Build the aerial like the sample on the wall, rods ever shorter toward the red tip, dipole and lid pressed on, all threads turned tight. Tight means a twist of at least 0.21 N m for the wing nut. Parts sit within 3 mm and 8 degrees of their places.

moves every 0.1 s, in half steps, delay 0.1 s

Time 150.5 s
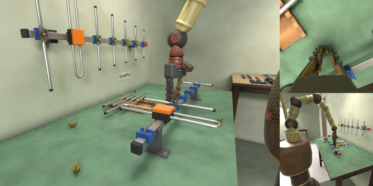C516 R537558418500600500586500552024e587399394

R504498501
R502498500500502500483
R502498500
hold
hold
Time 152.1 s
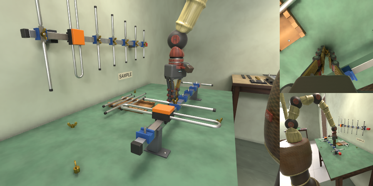C516 R537558418500600500586500551009e587399394

R511420507
R525400525500498500500
R546402545
R569424569499498498500
R585452588
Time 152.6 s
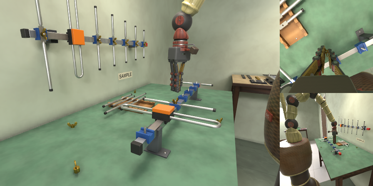C516 R542539423499600500586501552009e600386392

R595478597500496498500
R598492600
R597498597
R594500592500498498500
R578502574
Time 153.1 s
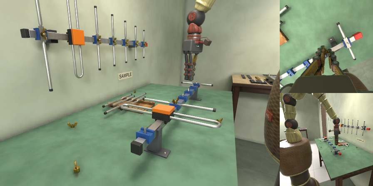C516 R566532447499600499584502553009e614381402

R558504554503498497500
R531506531503498497500
R514506512
hold
hold
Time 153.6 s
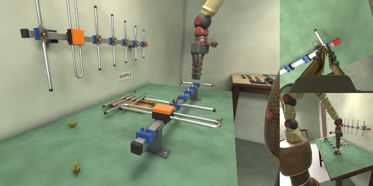C516 R578534460500600499584500555009e619382409

hold
hold
hold
R499498496
hold
hold
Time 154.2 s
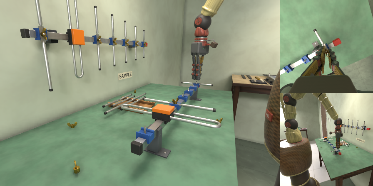C516 R578534460500600500584500555009e619382409

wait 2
R505498497
R505502497502504500500
R503504497502512500500
R500504498500522500500
R498504500500530500500
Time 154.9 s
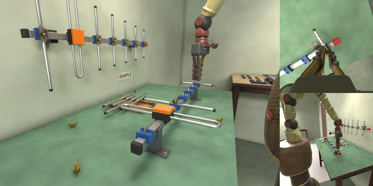C516 R579535459500600500586500552009e619382409

R498502500500536500500
R501500494500540500500
R503500495500540502500
R505500495500540502500
R503504497500536500500
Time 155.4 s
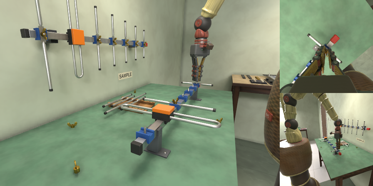C516 R578536459500600500598500521009e618383409

R503508497500530500500
R501510496500526500500
R501506496500520500500
R501502496498510500500
hold
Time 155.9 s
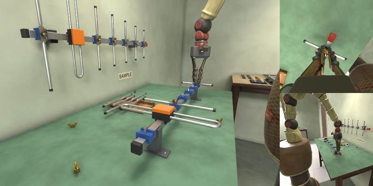C516 R578538459500600500600500494009e618384410

R501498496500500500500
hold
hold
R501498496500546500500
R500498498500592500500
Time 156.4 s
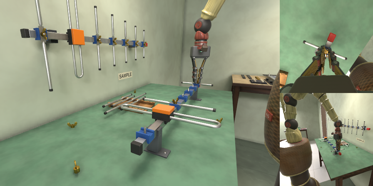C516 R578538459500600500600500493009e617384410

R500498498500612502500
R500498498500614502511
R499498498500614502500
R498498500500606502500
R500498500500566502500
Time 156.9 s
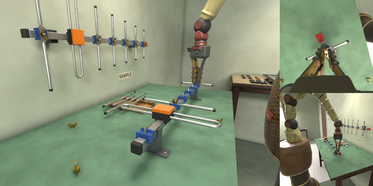C516 R578538459500600500552500414009e617384410

R502498500500524500500
R512494501500504500500
R522490504
R530488506
R531488508
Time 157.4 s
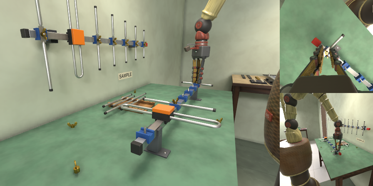C516 R580538460500600500524500403020e618384411

R525490506
R515494504
R508496500
R502496499
hold
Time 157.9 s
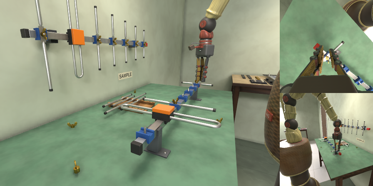C516 R586537462500600500524500403020e622383411

R500496498500500500480
hold
hold
R499496496
hold
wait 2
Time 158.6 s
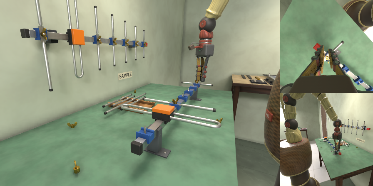C516 R585537462500600500524500403010e621383411

hold
hold
hold
hold
R507498489500494500500
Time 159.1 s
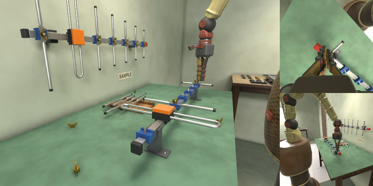C516 R585537462500600500524500403000e621383411

R510500478500488500500
R503502466500478500500
R485500461500472500500
R456500462500470500500
R433498470500472500500
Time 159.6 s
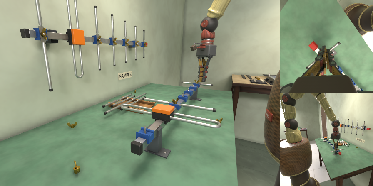C516 R585537456500600500538500407000e621382408

R437498480500472500500
R457498491500474500500
R476496521500474502500
R492496547500474502500
R509496562500474502500
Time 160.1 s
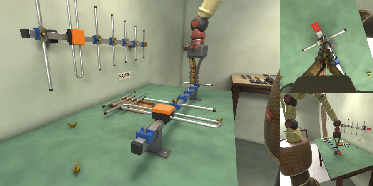C516 R572538453501600500560500420000e614384407

R526498558500474502500
R546496545502474500500
R557496527502474500500
R559496503502474500500
R552496482502474499500
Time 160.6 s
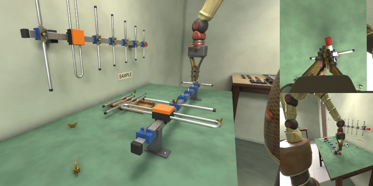C516 R579538467500600500577500436000e618385414

R529496468502474499500
R506498454500472498500
R478498443500474500500
R463498435498474500500
R465496444498474500500
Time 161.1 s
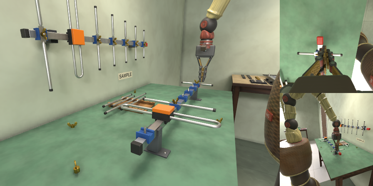C516 R584538458499600501590501457000e621382409

R471496462500474500500
R468496496500474500500
R462498527500474500500
R468496554500474502500
R482496563500474502500
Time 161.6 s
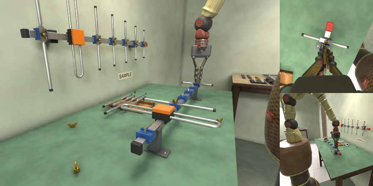C516 R575538452501600500598500480000e616383407

R506496564500474502500
R527498556502474500500
R543496540502474500500
R548496521502474500500
R543496492502474500500
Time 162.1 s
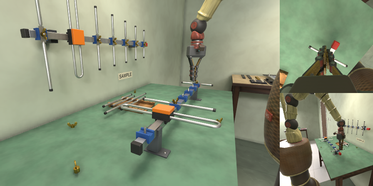C516 R577538467500600500600500504000e617386414

R533496467500474498500
R519496441500472498500
R511498424500472498500
R505498431500474500500
R500496451500474500500
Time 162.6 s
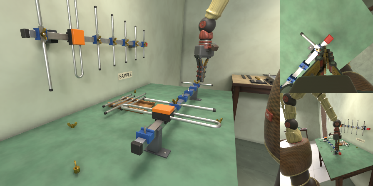C516 R585538458500600500596500529000e621382409

R477498476500474500500
R453498496500474500500
R441498520500474500500
R445496538500474500500
R462496550500474500500
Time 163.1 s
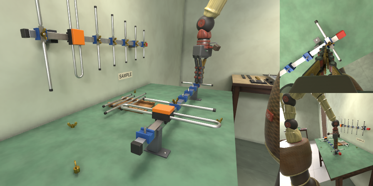C516 R577538453500600500586500551000e617383407

R483496558500474502500
R508496556500474502500
R525496548502474500500
R537496524502474500500
R542496496502474500500
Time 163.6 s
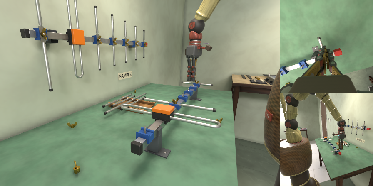C516 R574538467500600500571500570000e615387414

R550496465500474500500
R555496446500474498500
R548496448502474499500
R531498458500474500500
R496498466498474500500
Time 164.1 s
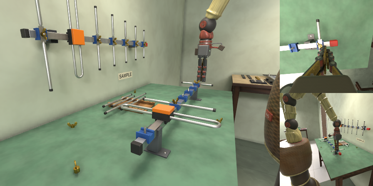C516 R586537460500600501552500585000e622382410

R467498467499474498500
R444498477500474498500
R434496491500474500500
R437496513500474502500
R449496528500474502500
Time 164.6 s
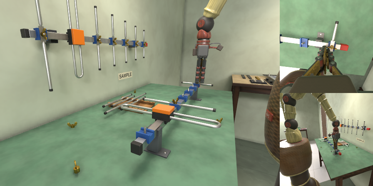C516 R578538454501600500530500595000e617383407

R472496536500478502500
R492496533501486502520
R505496514
R507496496502502500500
hold
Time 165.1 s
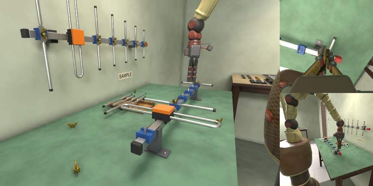C516 R571538461500600500514500599000e614386411

R503496495500502500500
hold
hold
hold
hold
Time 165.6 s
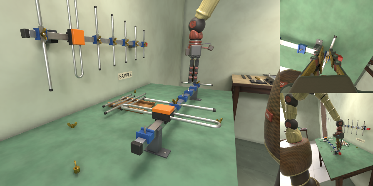C516 R571537460500600500516500599020e614385411

R514496495500516500500
R526496494500532500489
R534494494500538500500
R532494496502538500500
R519496497500548500500
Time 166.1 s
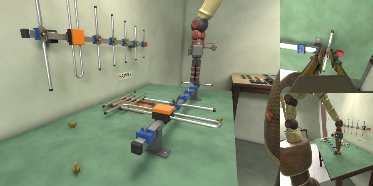C516 R576537459500600500534500594020e616384410

R507496498500560500500
R500496500500566500500
R500498498500566500500
R500498498500566500497
R500498498500566500500
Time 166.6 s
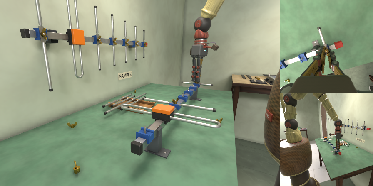C516 R578537459500600500577500564009e618383410

R500496498500566500500
R500496498500564502500
R500496498500548502500
R499496498500532500500
R500496498500490500500
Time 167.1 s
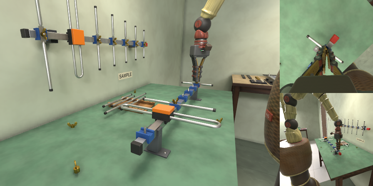C516 R578537460500600500599500515003e618384410

hold
hold
hold
hold
R500498498502500500518
hold
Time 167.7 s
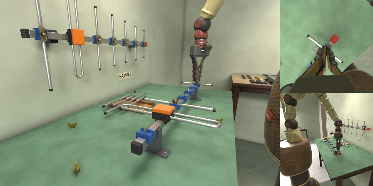C516 R578537460500600500598500518002e618384410

hold
hold
hold
R503496497
hold
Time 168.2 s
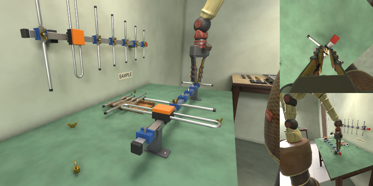C516 R578537460500600500598500518024e617384410

hold
R500492498
R500484498
R495472495500496500500
R485464488500486500500
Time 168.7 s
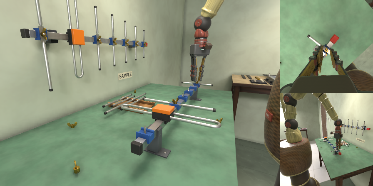C516 R578535460500600501598500519024e618383409

R462464480500468500494
R434478467500444500500
R406492455500426500500
R390498447500412500500
R382498445500404500500
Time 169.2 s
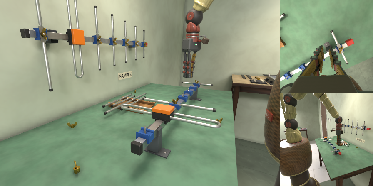C516 R562530452500600501579499561018e613381404

R382496443500402500500
R382498443500402502500
R382504443498402501500
R382512445500402502500
R382524445500402502500
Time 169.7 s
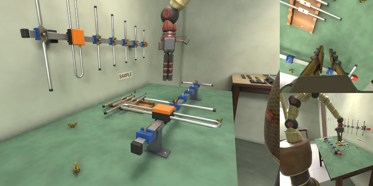C516 R530531437501600500502500600018e596387399

R382534445500402502500
R384544445500404502500
R393548450500410502500
R411550459500424502500
R437544471499446504500
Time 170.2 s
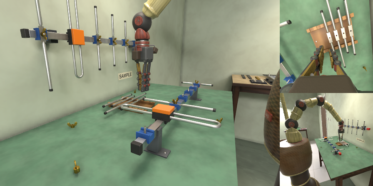C516 R499542423501600501425501566018e576403394

R467534485499470504500
R488522497499488504500
R500510502500496502500
R503504503
R502500500
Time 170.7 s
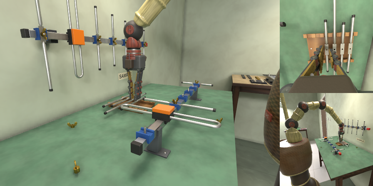C516 R492550420501600500413500549018e569412393

hold
R502496500
hold
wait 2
R505496503
hold
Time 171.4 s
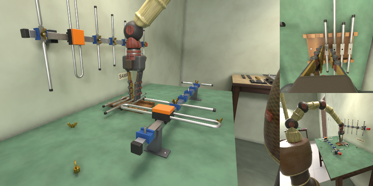C516 R492550420500600500413500550018e569413393

R503496503
hold
hold
R502498500
R502500500500500502500
R500508498
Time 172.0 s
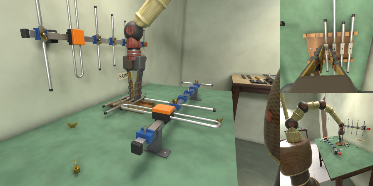C516 R492550420500600500413500550018e569413393

R502514499
R502518500
R502516500
R502510500
R502502500
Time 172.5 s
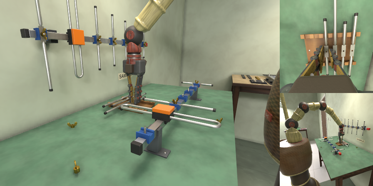C516 R492555420500600500413500550018e567415393

hold
R504496501500500500491
hold
hold
hold
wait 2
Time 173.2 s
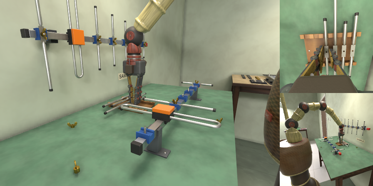C516 R492555420500600500413500550017e567416393

hold
hold
hold
hold
R502488500
R504474501
